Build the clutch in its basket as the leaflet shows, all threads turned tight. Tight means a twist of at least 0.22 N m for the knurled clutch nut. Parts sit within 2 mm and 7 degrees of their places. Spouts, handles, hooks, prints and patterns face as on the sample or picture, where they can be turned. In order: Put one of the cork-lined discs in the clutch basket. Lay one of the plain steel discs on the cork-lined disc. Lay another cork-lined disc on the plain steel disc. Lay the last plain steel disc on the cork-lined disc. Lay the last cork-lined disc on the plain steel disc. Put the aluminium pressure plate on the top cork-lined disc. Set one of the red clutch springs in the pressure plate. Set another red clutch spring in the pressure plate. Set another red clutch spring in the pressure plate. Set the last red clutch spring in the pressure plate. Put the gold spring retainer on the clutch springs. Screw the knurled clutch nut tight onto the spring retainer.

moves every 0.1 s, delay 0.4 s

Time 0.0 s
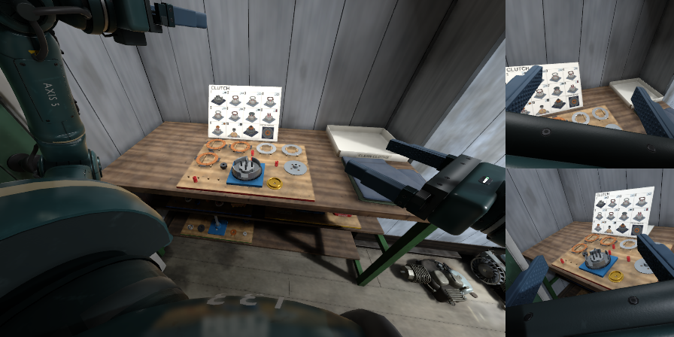C539 R552541309449507586586499551110e609592219 L467496358552507585585511448110e405559319 E532539

hold
B503501504
B512504515
B525509530
B537514545
B546518557
B552520566
B556522571
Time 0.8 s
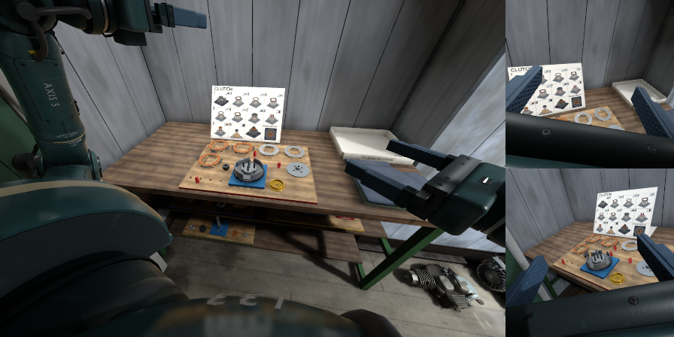C539 R552541309449507586586499551110e609593220 L467495358551507585585511448110e405559320 E532539

B558523573
B558524572
B554522567
B548519560
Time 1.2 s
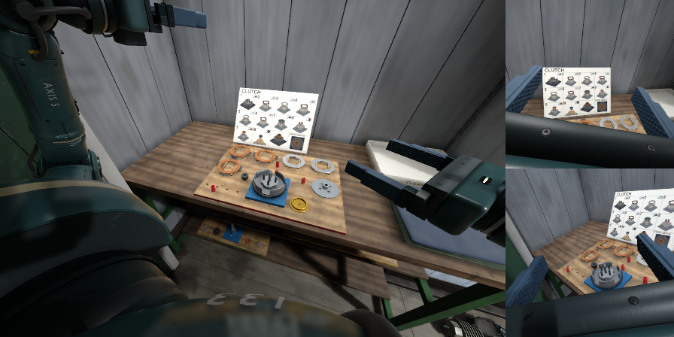C539 R552541309449507586586499551110e607592214 L467496358551507585585511448110e407559319 E532539

B539515550
B529511536
B517506522
hold
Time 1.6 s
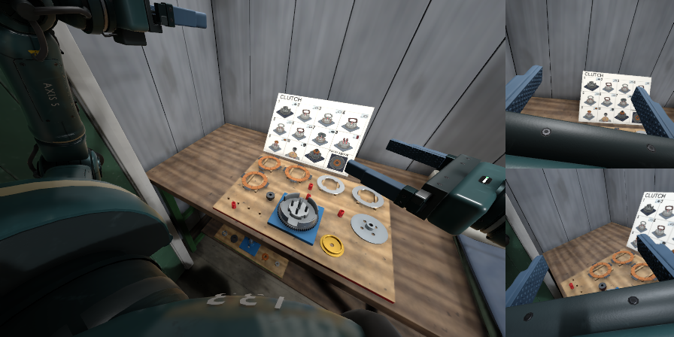C539 R552541309449507586586499551110e608592219 L467496358552507585585511448110e405559319 E532539

hold
hold
hold
hold
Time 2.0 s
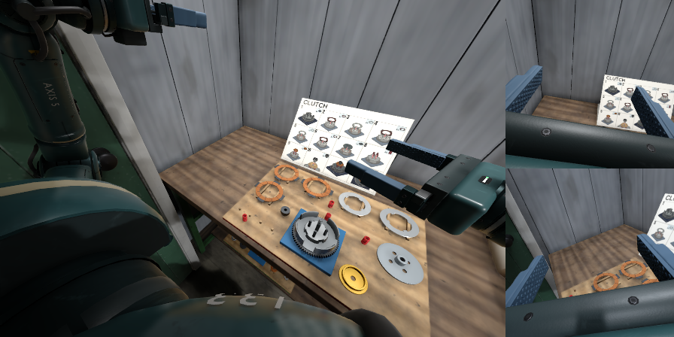C539 R552541309449508586586499551110e608592218 L467496358552507585585510448110e405559319 E532539

hold
hold
E488504
E462511
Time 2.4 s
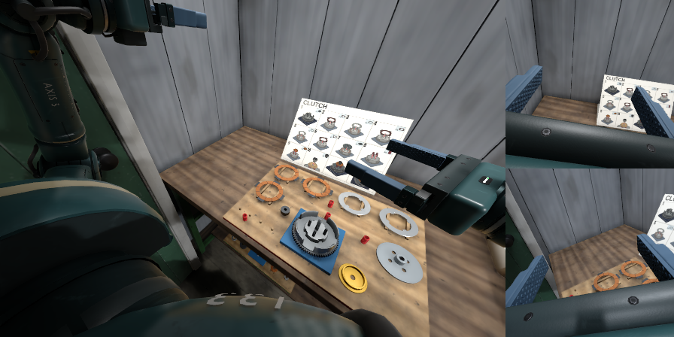C539 R552541309449507586586499551110e609592219 L467496358552507585585511448110e405559319 E532539

E429520
E403528
E395530
E409527
E439518
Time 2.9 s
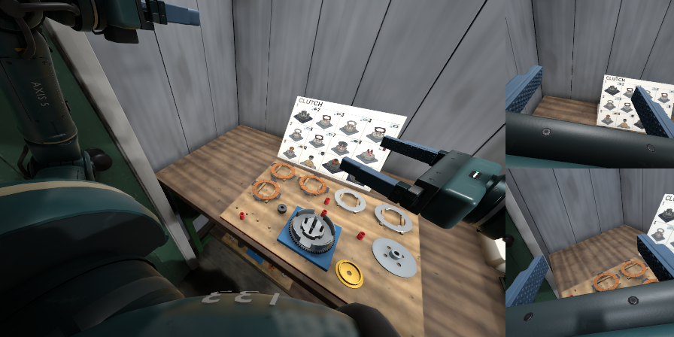C540 R548541311445507583584499555110e609592225 L460495356547507588587511452110e401558315 E530540

hold
hold
hold
hold
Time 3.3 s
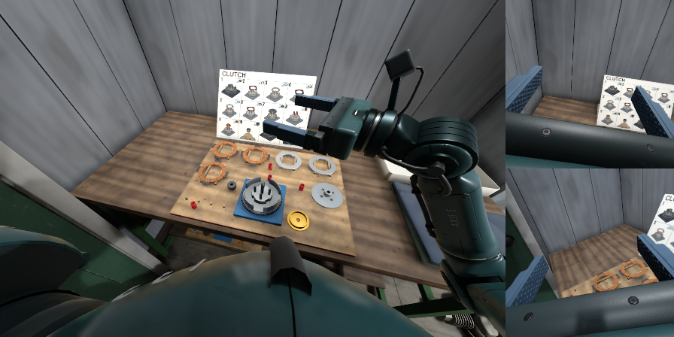C546 R515538323419507559559499581110e603590264 L418493335513507599598511486110e377556274 E509546

hold
hold
R506507503496504496500 L508512503496502501500
R513514506491508492500 L517525506492504501500
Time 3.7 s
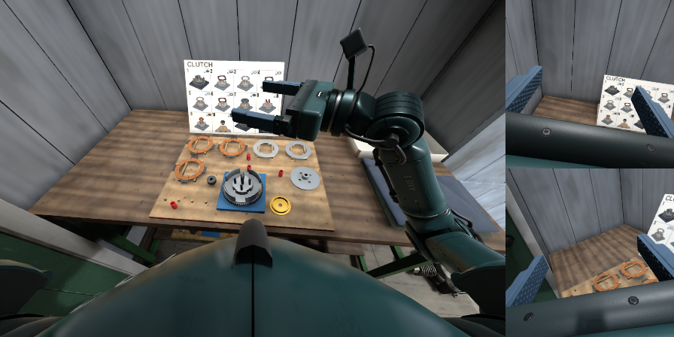C549 R500537325411507545545499589110e596589280 L402492321497507600599511502110e371555255 E500549

R517517507489511491500 L525536509488506501500
R517517507490511490500 L530543510485507502500
R517518508490511490500 L532547511484508503500
R517518507489511490500 L532547510484508503500
R517517506489510490500 L532546510484508502500
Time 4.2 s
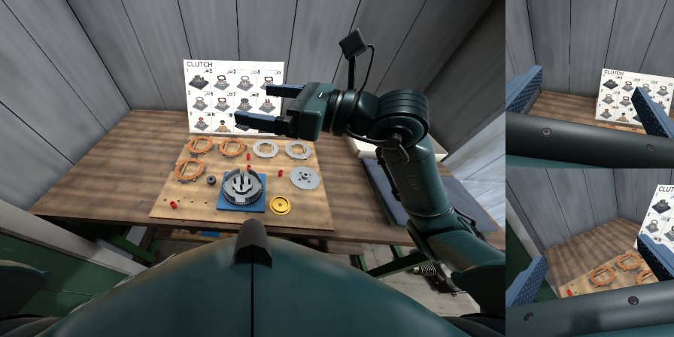C549 R503540326414515549550502586110e598588281 L405497322500513599599511498110e371556255 E500549

R518517506489511490500 L532547509483508502500
R518517507489511490500 L532546509484508502500e503497513
R518517507489511490500 L531545509484508502500e508507524
R518517506489510490500 L531545509484509502500
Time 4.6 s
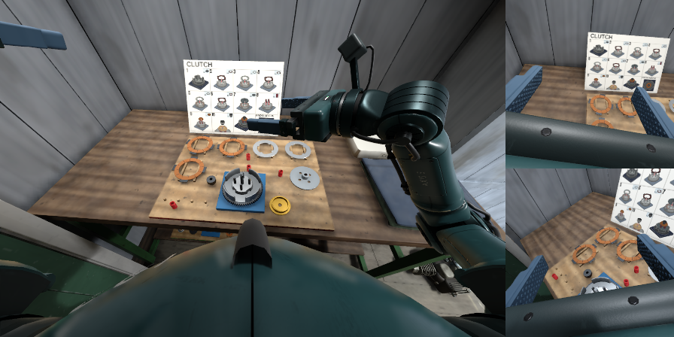C549 R510547329425532558563506577110e601583282 L417514326509532594598513487110e371556254 E500549

R518517505489510491500 L531546509484508502500
R518516505489511491500 L532545509484508502500
R518516505489511490500 L531544508484508502500
R518516505490510490500e503485507 L528541507486507502500
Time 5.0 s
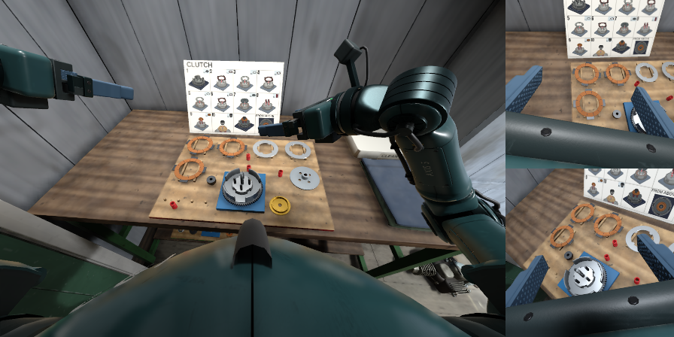C549 R518555332443554562577508563110e602578286 L432536331519556581595511471110e372555259 E500549

R518516504490510490500e506481506 L524535506488506502500
R516514503491509492500e507480505 L518525505491505501500
R512511503492508493500e507482505 L511516503494503501500
R507506501e504489503 L505508501
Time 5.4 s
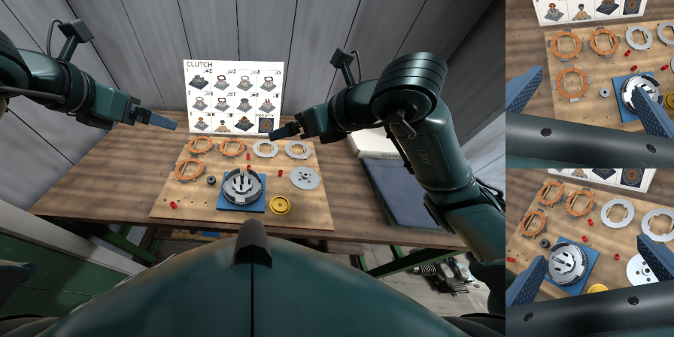C549 R525561334459569560586507550110e601574289 L444554334525572565591506459110e380561272 E500549

hold
hold
R500500500500500500500
R499501502 L499500500500501500500
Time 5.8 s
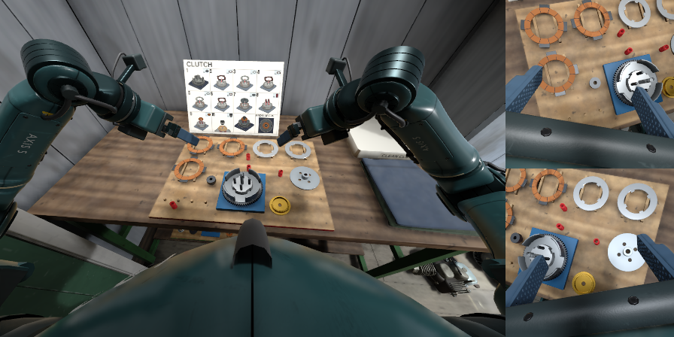C549 R532567335477581554593501537110e604566291 L454567337528582550587500451110e386566279 E500549

R496504509499501500500e497493504 L495505502499503500500
R493509518498502499500e496491507 L491513505498506501500
R490521528497503499500e490499508 L486529507497509502500
R487533535496503499500 L483542509496511503500
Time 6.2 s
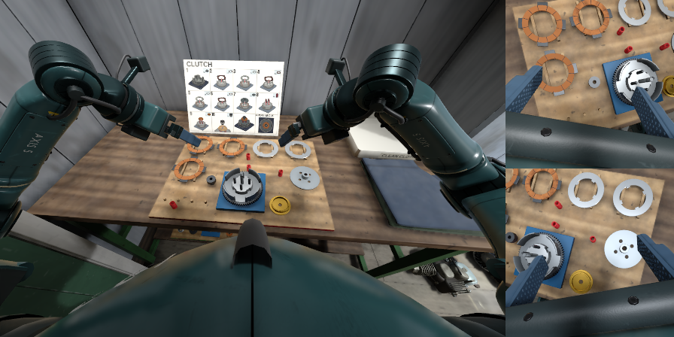C549 R534568336481583553594500535110e605565291 L454568337527583549587500451110e387566279 E500549

R485539537496503499500 L481548509496512504500
R485540537496504499500 L481548509496511504500
R486541538497504499500 L480548509496511504500
R486540538497504500500 L479547510497511504500
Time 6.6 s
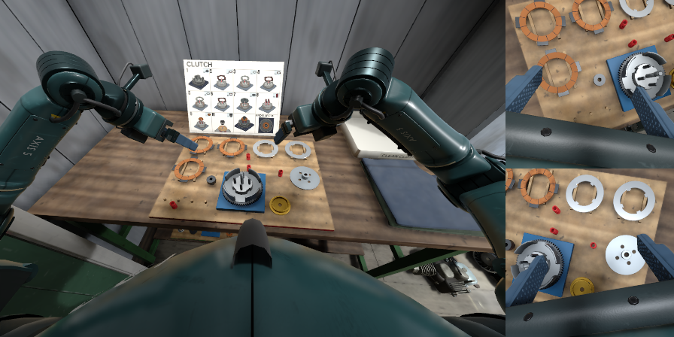C549 R531573343483584551595500532110e603563294 L451574339530585544582500443110e384567275 E500549

R485539539497504500500 L480542510498509503500
R484538539497504499500 L482535510499506502500
R485533538498503499500 L487525508
R486527536499501500500 L491516505500501500500
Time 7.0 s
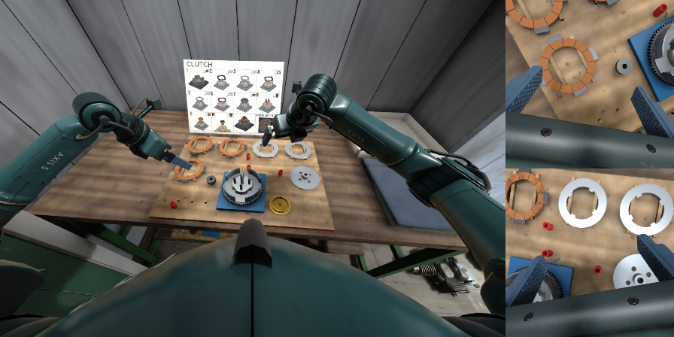C549 R525590359487588546596500527110e593568298 L443595343532589533571500430110e382571268 E500549

R489519528 L495507502
R493512518500500500500 L498502501
R496505509
hold
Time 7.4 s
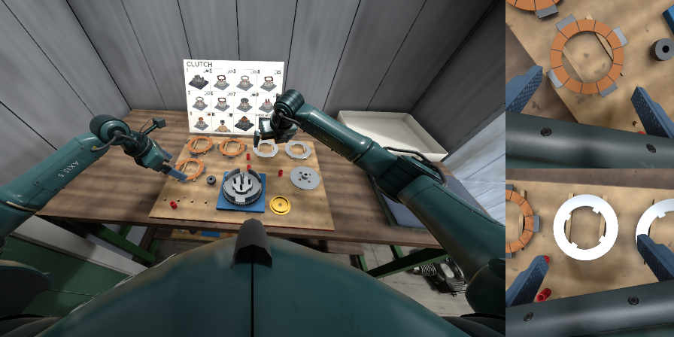C549 R519606376491590542598500522110e579570303 L435611347532591528564501423110e383573266 E500549

hold
hold
hold
hold
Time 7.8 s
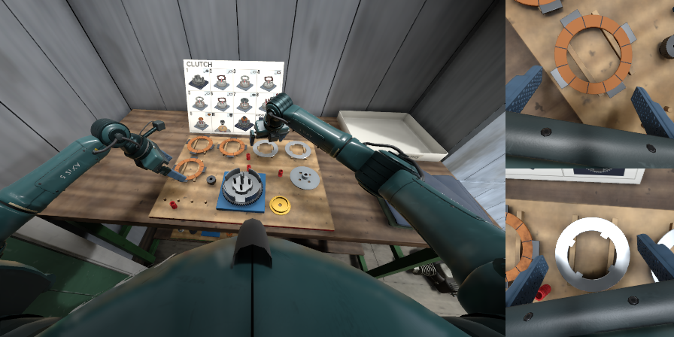C549 R516611384491591541598500521110e570569305 L434613347532591528564501423110e382574266 E500549

L500507499
L500514499
L500515499
L500512500
L500510500
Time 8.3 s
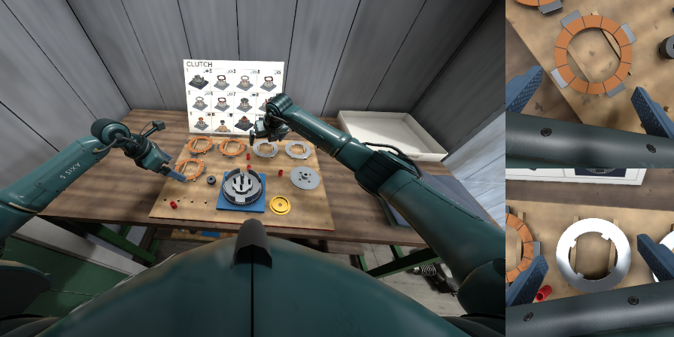C549 R516611384491590542598500522110e570569305 L434613348532591528564501423110e382574266 E500549

L500508500
L500505500
hold
hold
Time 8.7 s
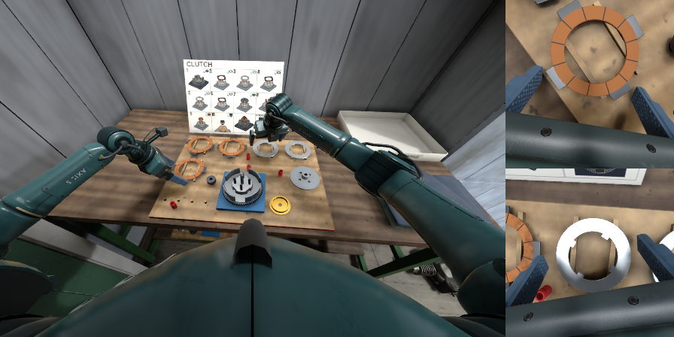C549 R516611384491590542598500522110e570569305 L434619347532591528564501423110e383575265 E500549

hold
L500499500500500500488
hold
L500500500
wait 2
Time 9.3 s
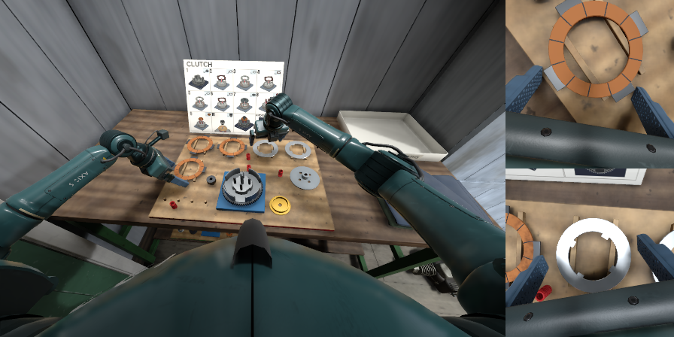C549 R516611384491590542598500521110e570569305 L434620347532591528564501423110e383576265 E500549

hold
L502493499
L505481498
L515471494
L529469486499499500500
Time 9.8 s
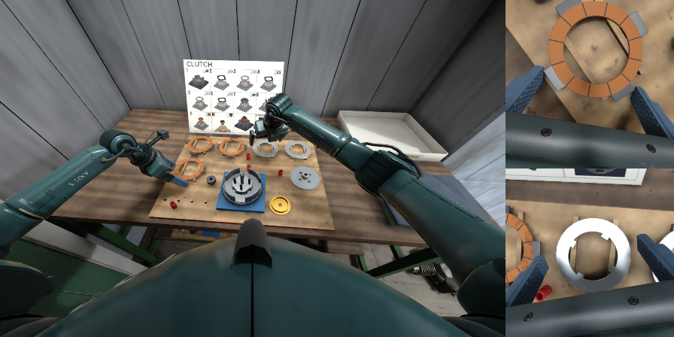C549 R516611384491590542598500522110e570569305 L434620347532591528564501423108e383576265 E500549

L538469481
L542470480
L543472480
L544475479500499499500
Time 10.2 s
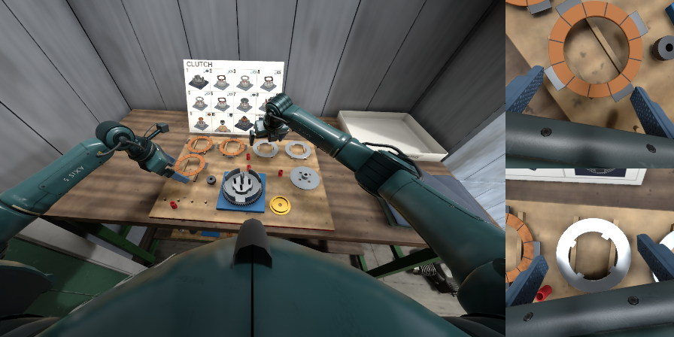C549 R516611384491590542598500522110e570569305 L437613346532591528564501423108e383574266 E500549

L546480478
L548485478
L546491478e531512523
L543496480
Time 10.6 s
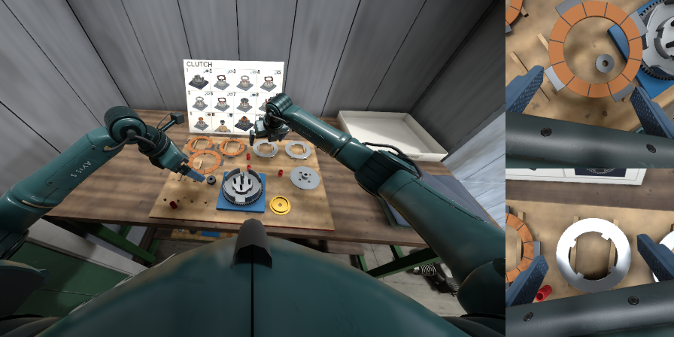C549 R516611384491590542598500521110e570569305 L456599337532591528565500424108e387574272 E500549

L535499483
L524501489
L513501494
hold
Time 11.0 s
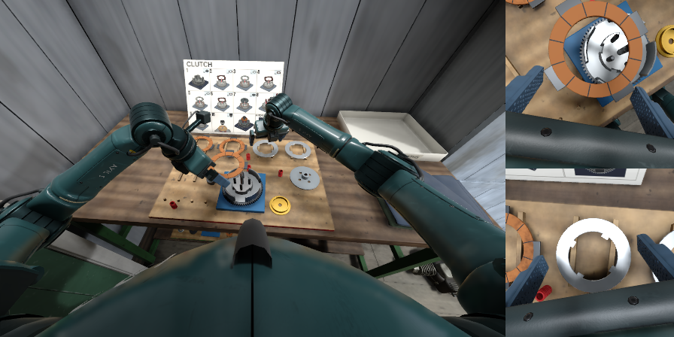C549 R516611384491590542598500521110e570569305 L474594328532591528566500425108e397578282 E500549

hold
hold
R500509498 L499510500
R500517496500499500500 L499520500
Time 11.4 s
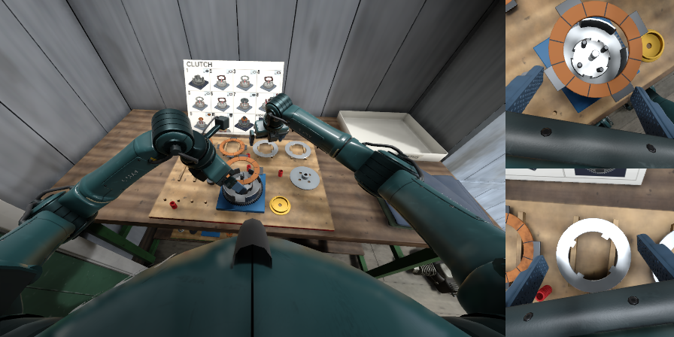C549 R516611384491590542598500522110e570569305 L485594323532591528566500425108e406581287 E500549

R500518496 L499526500
R500513499 L499525500
R500507500 L500522499
L500517499
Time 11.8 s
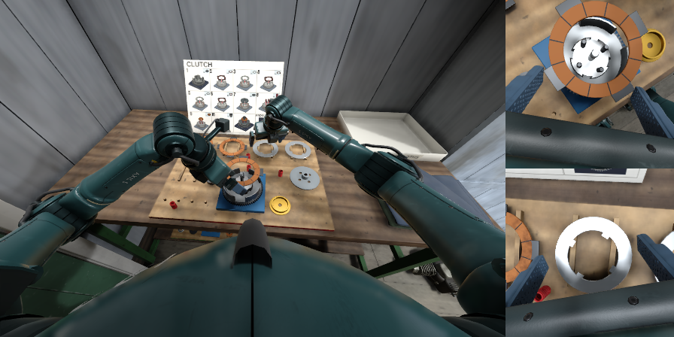C549 R515614384491590542598500522110e570570305 L485597323532591528566500425108e405582286 E500549

L500514500
L500513500
L500512500500499500500
L500510500
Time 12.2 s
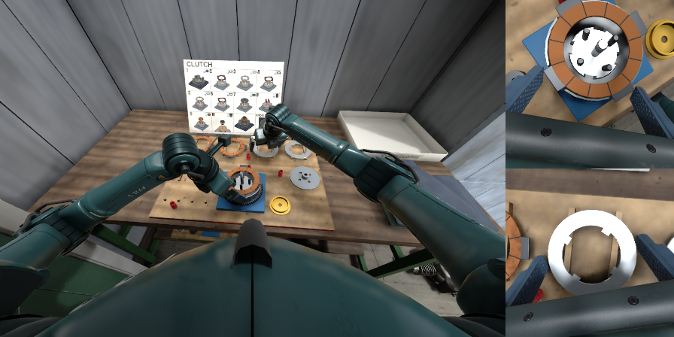C549 R516619383490590542597500522110e570573304 L485607323532591528566500425108e404585281 E500549

L500506500
hold
hold
R500500500500500500487 L500500500499500500510
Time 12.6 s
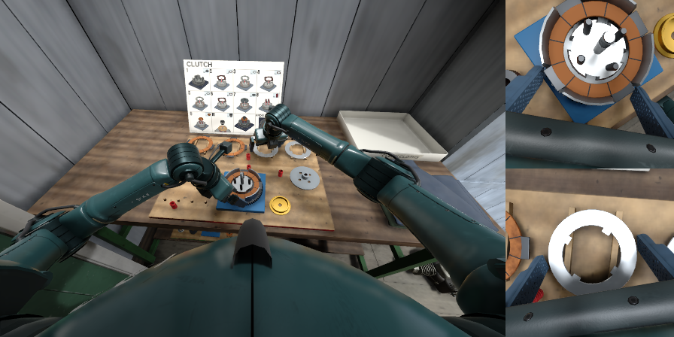C549 R515619383490590542597500522110e570573304 L485612323532591528566500425108e403587279 E500549

hold
hold
hold
hold
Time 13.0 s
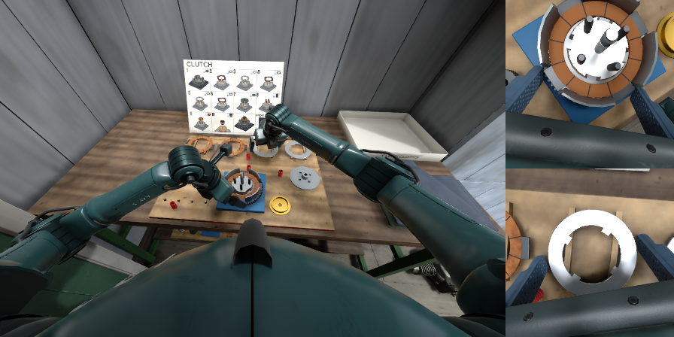C549 R515619383490590542597500522110e570573304 L485614323532591528566500425108e403588278 E500549

hold
R500498500 L500498500
R499488497 L500487500
R497475492500501500500 L498474502500501500500
R491469478500504500500 L494462506500502500500
R485469465499507500500 L489457513500503500500
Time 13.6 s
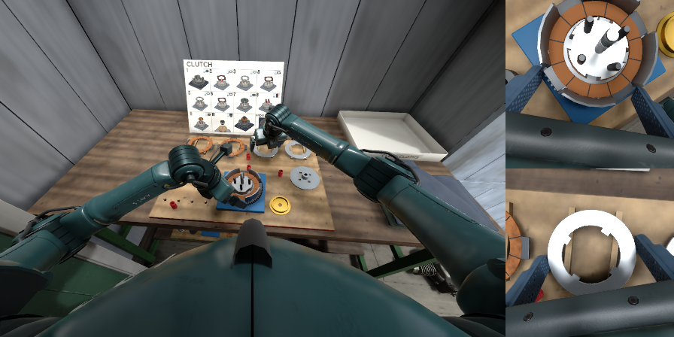C549 R515619383490590542597500522106e570573304 L485614323531591527566500425110e403587279 E500549

R483470458499509499500 L481465523500504500500
R483470457499510499500 L474478532500505500500
R482474456499510500500 L470494537500505500500
R481477454499510500500e495486507 L468505540500505500500
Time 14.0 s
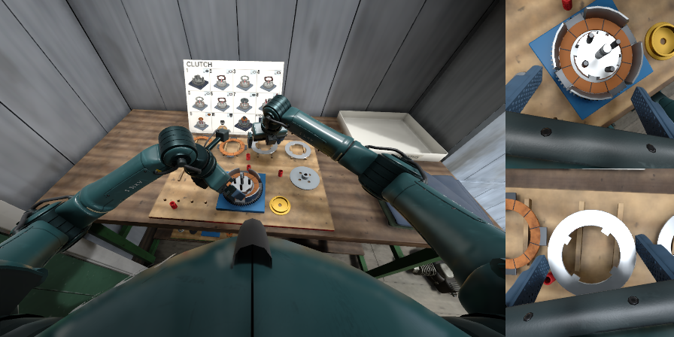C549 R513608377492590542598500519106e572571304 L483601325532591527565500424110e403584282 E500549

R480483452499510500500e495475511 L468512540501504500500
R480488452499509500500e492473511 L468515539501504500500
R481495453499507500500e489478509 L468516539501504501500
R483499458499504499500e488479508 L468516539501505501500
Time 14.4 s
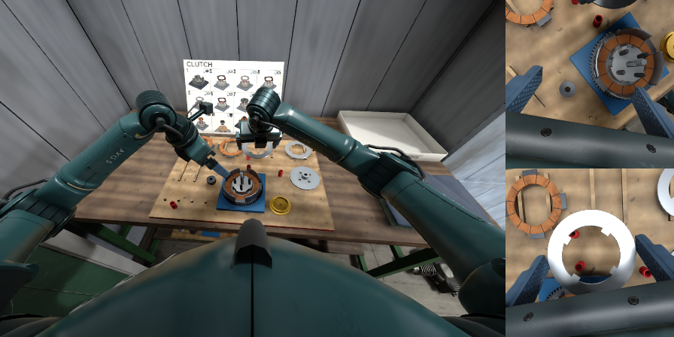C549 R506598361497591542600500506106e572570305 L474593337534591525560499420110e399576285 E500549

R488501469499502499500e490482506 L468517539501505500500
R492501481e494486504 L469516539500504500500
R496501491e497492502 L468517540500504501500
R498500497e499496501 L470516538501504501500
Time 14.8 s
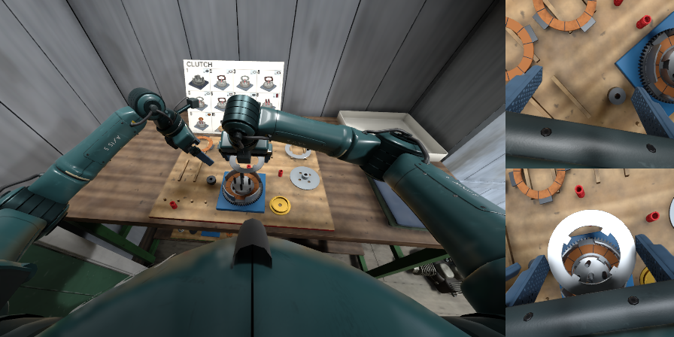C549 R497592338503590543600500492106e569560309 L458600356536591522554500416110e397574285 E500549

L471515536
L475513532
L482510523
L489506514
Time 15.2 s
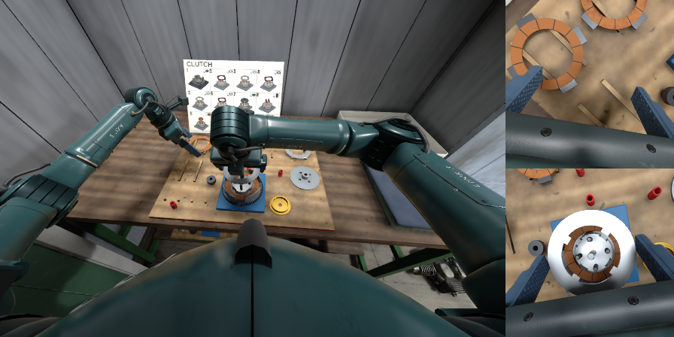C549 R494592331504591542600500491106e566554311 L446606370537591520548499412110e401571290 E500549

L495503507
hold
hold
hold
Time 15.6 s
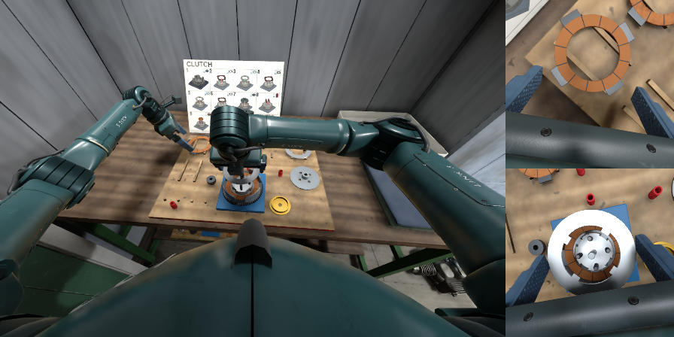C549 R494592331504591542600500491106e566554311 L435612384538591519547499412110e408567298 E500549

hold
R500509499501501500500 L503506497
R500518499 L505513494
R500523499501500500500 L504516495
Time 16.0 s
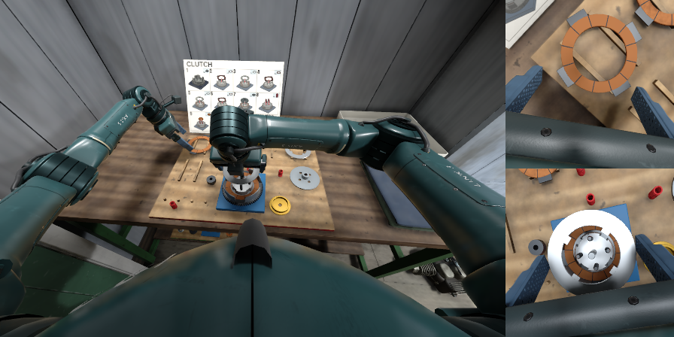C549 R494592331504591542600500492106e566554311 L434612385537591520547500412110e410566299 E500549

R500522499 L502514498
R500520499 L501512499
R500516500 L500509500
R500514500
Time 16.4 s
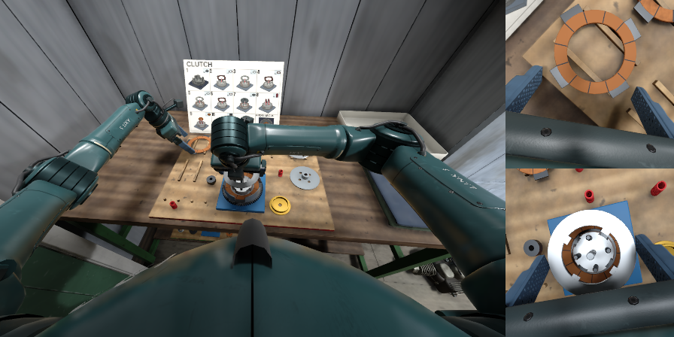C549 R494597331504590543600500491106e566556310 L435616383537591520547500412110e409567298 E500549

R500512500
R500510500
R500509500
L500500500
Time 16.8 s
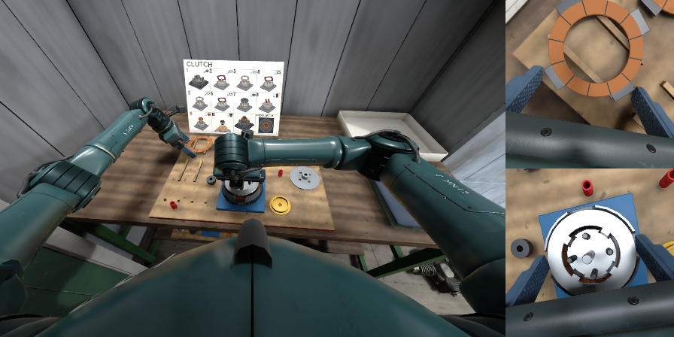C549 R494605331504590543600500491106e567560309 L436620383537591520547500412110e410569297 E500549

R500501500
hold
hold
R500500500500500500510 L500500500500499500488
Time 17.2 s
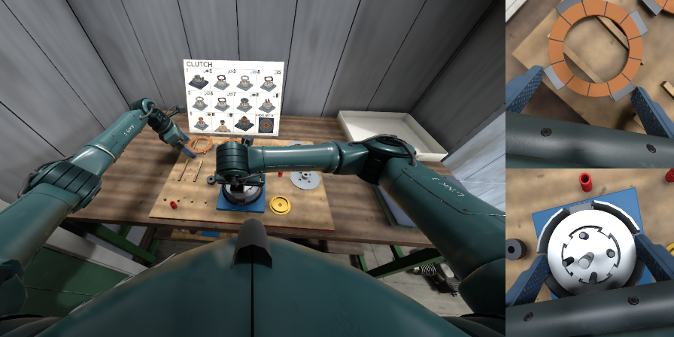C549 R494610331504590543600500491106e567562308 L436621383537591520547500412110e410570297 E500549

hold
L500500500500500500500
hold
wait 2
R500496500 L501494499
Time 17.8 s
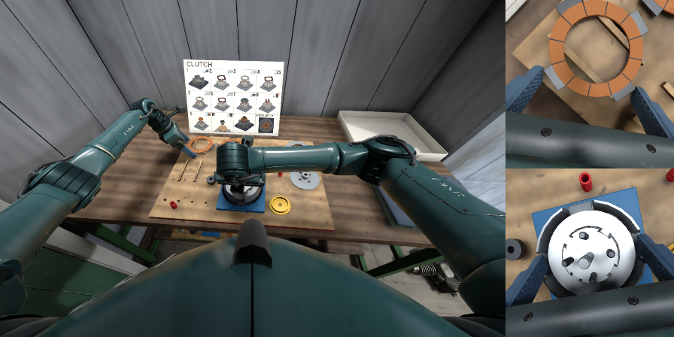C549 R494610331504590543600500491110e567563308 L436621383537591520547500412108e410570297 E500549

R500489500 L503482496
R504484503 L510474487500499500500
R510482508501501500500 L521474474500497499500
R520485519502502500500 L529477465499496499500e480512478
R531492529502503500500 L530477463499495499500
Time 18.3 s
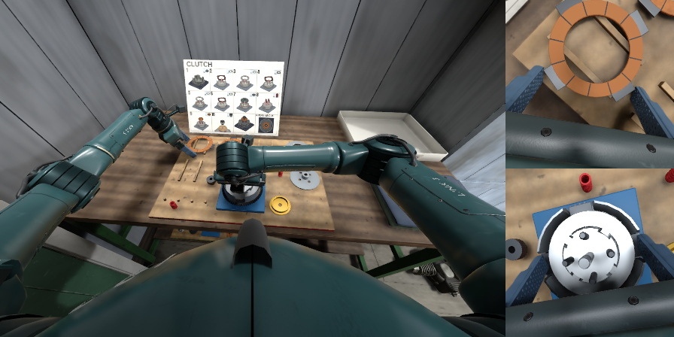C549 R494609331504590543600500491110e567562308 L436619382537591520547500412108e410570297 E500549

R540497537503504500500 L530477462499495499500
R542498538504505499500 L531478462499495499500
R541497538504505499500 L531479462500495500500
R541498539504505499500 L531481462500495500500
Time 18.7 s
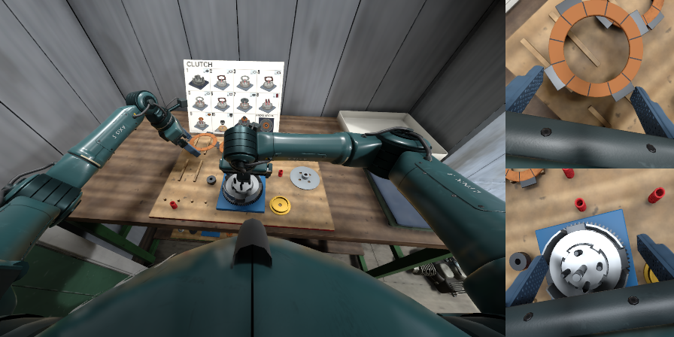C549 R498603335505590544599500490110e571559309 L444609373536591522551500414108e402572291 E500549

R542498539504505499500 L532484461499495499500
R542498538504505499500 L532488460499495499500
R542500538504504500500 L533492460499495500500
R541505537504504500500 L534496459499496500500e512511503
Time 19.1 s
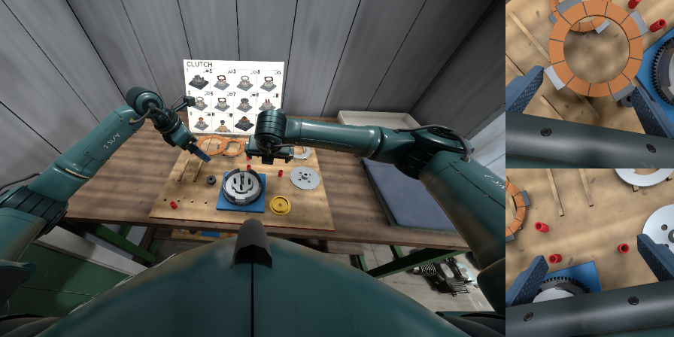C549 R518601353509587549598500482110e584556306 L458598355534591525558501419108e397573285 E500549

R538513534503504499500 L532499461500497499500
R532521529 L529501465500498499500
R524522522501501500500 L523502472
R514518513 L516501481
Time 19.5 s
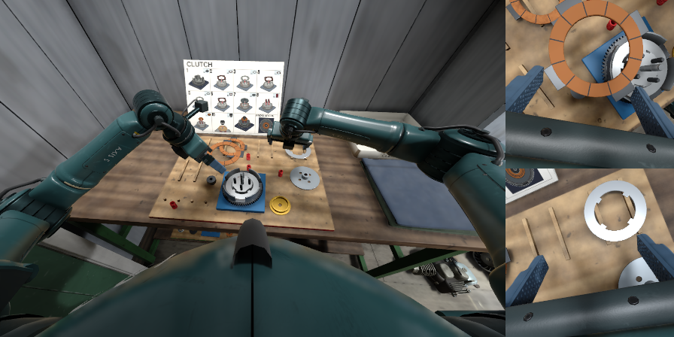C549 R534601367513585552597500476110e593554303 L470594341533591527564500423108e398575285 E500549

R507511506 L509500489
hold
L500500499
R499500500
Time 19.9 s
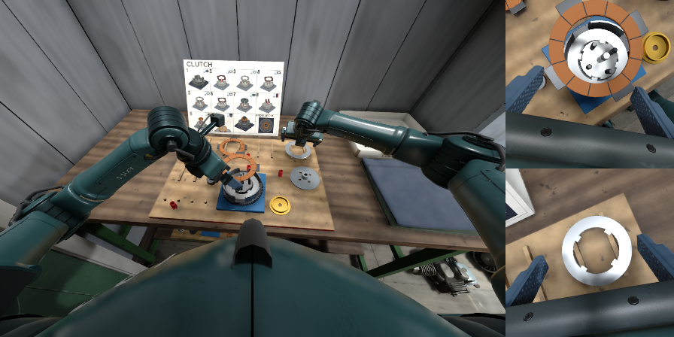C549 R549609380515583554596500472110e596557301 L483594325532590528566500425108e403580286 E500549

hold
R500505500 L500505500
R500514501 L500513500
R500519501500499499500 L500520501
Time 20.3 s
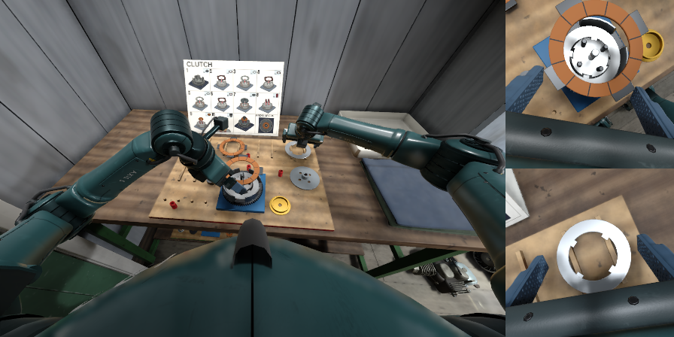C549 R550611381515583554596500473110e596558300 L485594323532591528566500425108e405580287 E500549

R500516501 L500523500
R500510500500500500500 L500522500
L500520500
L500516500
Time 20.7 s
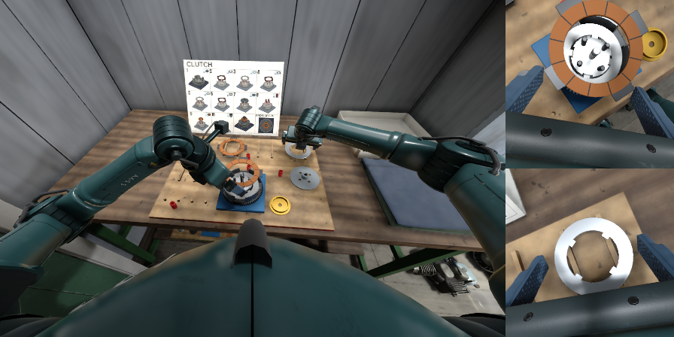C549 R550613382515583554596500473110e595559300 L485597323532590528566500425108e404581286 E500549

L500513500
L500511500
L500510500
L500507500
